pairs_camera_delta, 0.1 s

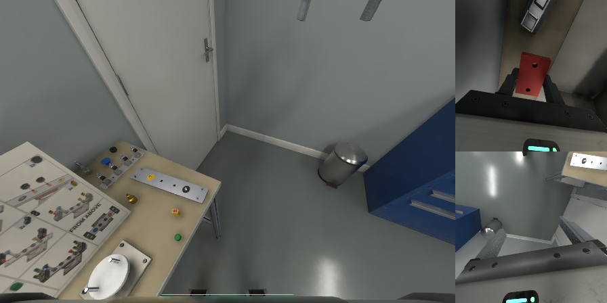R 198 -255 277, 0 66 75, -100 0 0, 110. L -653 263 349, -1 67 74, 93 27 -24, 49. Base. Head 0 49. Camera 1357, 0 -66 -75

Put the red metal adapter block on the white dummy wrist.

R: position x=+0 y=+0 z=+0 | L: position x=-1 y=-14 z=-18 rotation rx=+0.0 ry=+0.0 rz=+0.1 grip=-10 | base forward=+0 left=+0 turn_left=+0.0 | head pan=+0.0 tilt=-0.1
